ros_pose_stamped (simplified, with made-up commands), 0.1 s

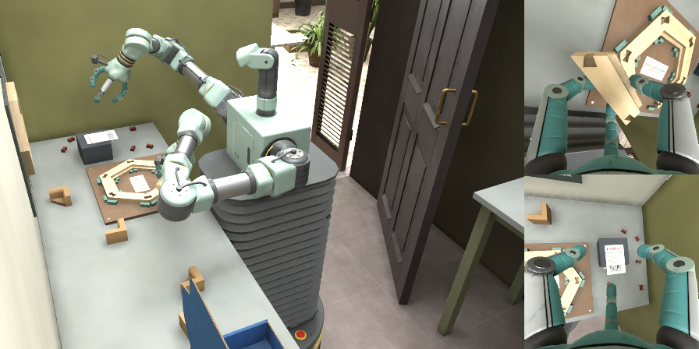R 460 -413 279, 54 -25 -81, -49 -87 -5, 83, tips 0 -49 147, 43 25 146, -43 24 146. L 340 -43 114, 29 -25 -92, 73 -57 38, 50, tips 0 37 147, 27 -16 146, -26 -16 146. Base. Camera 703 1248 1013, -40 -74 -55, -89 45 5
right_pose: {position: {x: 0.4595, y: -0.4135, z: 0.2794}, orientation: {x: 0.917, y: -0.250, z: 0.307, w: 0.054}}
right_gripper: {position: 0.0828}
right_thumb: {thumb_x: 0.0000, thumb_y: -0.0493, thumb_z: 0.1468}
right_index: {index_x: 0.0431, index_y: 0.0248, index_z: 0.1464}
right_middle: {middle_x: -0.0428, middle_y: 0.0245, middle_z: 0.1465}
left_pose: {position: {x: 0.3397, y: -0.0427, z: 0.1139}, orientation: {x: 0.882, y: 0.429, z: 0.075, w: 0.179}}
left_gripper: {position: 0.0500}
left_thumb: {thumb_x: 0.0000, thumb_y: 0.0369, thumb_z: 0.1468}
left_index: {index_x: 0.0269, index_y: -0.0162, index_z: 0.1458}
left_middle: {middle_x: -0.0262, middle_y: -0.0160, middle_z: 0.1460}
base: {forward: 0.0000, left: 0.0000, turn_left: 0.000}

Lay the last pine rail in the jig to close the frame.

right_pose: {position: {x: 0.4595, y: -0.4136, z: 0.2793}, orientation: {x: 0.917, y: -0.250, z: 0.307, w: 0.054}}
right_gripper: {position: 0.0830}
right_index: {index_x: 0.0431, index_y: 0.0243, index_z: 0.1472}
right_middle: {middle_x: -0.0424, middle_y: 0.0244, middle_z: 0.1464}
left_pose: {position: {x: 0.3278, y: -0.0832, z: 0.1141}, orientation: {x: 0.840, y: 0.497, z: 0.050, w: 0.213}}
left_gripper: {position: 0.0350}
left_thumb: {thumb_x: 0.0000, thumb_y: 0.0253, thumb_z: 0.1435}
left_index: {index_x: 0.0256, index_y: -0.0086, index_z: 0.1446}
left_middle: {middle_x: -0.0242, middle_y: -0.0074, middle_z: 0.1444}
base: {forward: 0.0001, left: 0.0000, turn_left: 0.000}
